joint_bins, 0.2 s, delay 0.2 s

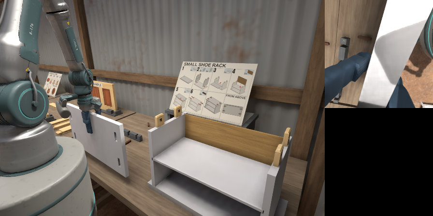R joints -9 21 144 0 15 -60, 344 51 988, 0 0 -100, -93 36 0, 18. Torso joints 296. Base. Camera -284 -555 1361, 88 34 -33, 34 -94 -5

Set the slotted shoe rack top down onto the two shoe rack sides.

130 122 129 130 133 126 0 128 128 128 128
